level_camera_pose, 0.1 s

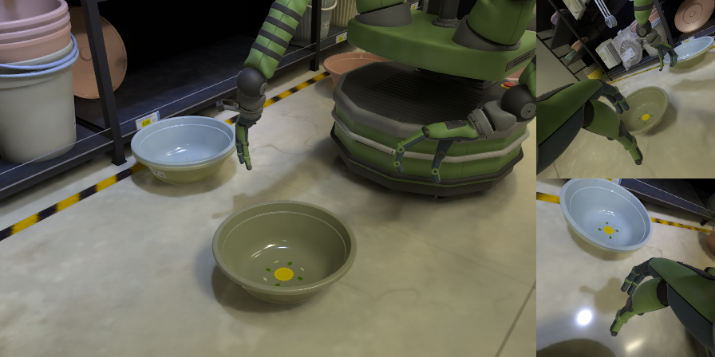R -68 711 1247, 6 96 -29, -21 29 93, 63, tips 15 3 145, 23 81 144, 6 81 143. L 336 596 989, -35 94 0, 94 35 -2, 80, tips 15 6 144, 23 -88 144, 6 -88 144. Camera 892, -1 52 85, 100 1 0
R483678562506596471479529593063t500500500i500500500m500500500 L584649497465594500594535498080t500500500i500500500m500500500

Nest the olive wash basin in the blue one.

R492681546508595468478533592063t500499499i500501500 L584649497466594500594534498080i500499500
